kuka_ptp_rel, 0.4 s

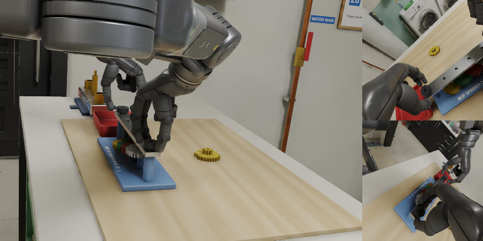R joints 98 43 -102 93 128 -64 -68, 438 -121 99, 0 0 -100, -29 96 0, 35, tips 15 22 124, 23 72 125, 6 72 125, -10 40 66, -21 39 60. L joints 112 38 -118 124 55 -64 91, 441 105 100, 0 0 -100, -99 12 0, 35, tips 15 -22 124, 24 -72 125, 7 -72 125, -10 -40 66, -21 -39 60. Torso joints 300. Base. Camera 194 -827 355, 37 89 -28, 93 -36 10

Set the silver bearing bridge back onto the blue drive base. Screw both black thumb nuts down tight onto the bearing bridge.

R: PTP_REL {A1 -0.91, A2 -14.72, A3 0.37, A4 -16.21, A5 1.44, A6 -28.50, A7 -38.91}
R: GRIP(34.2)
L: PTP_REL {A1 -2.26, A2 -14.97, A3 3.73, A4 -10.79, A5 16.98, A6 -26.39, A7 39.30}
L: GRIP(34.6)
